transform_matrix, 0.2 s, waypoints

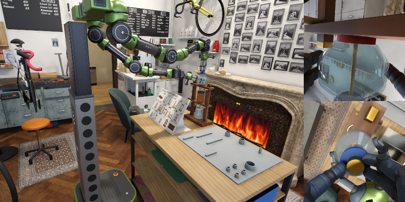R 833 -217 463, 1 -2 -100, -88 -48 0, 23, tips 0 -20 145, 12 20 146, -12 19 146. L 832 -216 383, 65 -73 -21, 75 67 0, 80, tips 0 48 145, 12 -49 146, -12 -48 146. Base. Camera -317 -1230 657, 51 80 -31, 85 -53 2
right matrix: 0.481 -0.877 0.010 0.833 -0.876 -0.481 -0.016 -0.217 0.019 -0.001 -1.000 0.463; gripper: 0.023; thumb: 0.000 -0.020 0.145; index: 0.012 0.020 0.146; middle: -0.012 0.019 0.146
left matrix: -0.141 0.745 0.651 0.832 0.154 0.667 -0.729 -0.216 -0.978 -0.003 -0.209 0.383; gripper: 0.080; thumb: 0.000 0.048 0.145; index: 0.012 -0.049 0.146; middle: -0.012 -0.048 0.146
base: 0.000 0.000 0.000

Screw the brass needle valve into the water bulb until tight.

right matrix: 0.831 -0.556 0.017 0.833 -0.556 -0.831 0.001 -0.217 0.014 -0.010 -1.000 0.464; gripper: 0.018; thumb: 0.000 -0.018 0.145; index: 0.012 0.016 0.146; middle: -0.012 0.017 0.146
left matrix: -0.138 0.744 0.654 0.831 0.156 0.668 -0.727 -0.217 -0.978 0.002 -0.208 0.383; gripper: 0.066; thumb: 0.000 0.027 0.143; index: 0.012 -0.030 0.145; middle: -0.012 -0.030 0.145
base: 0.000 0.001 0.001
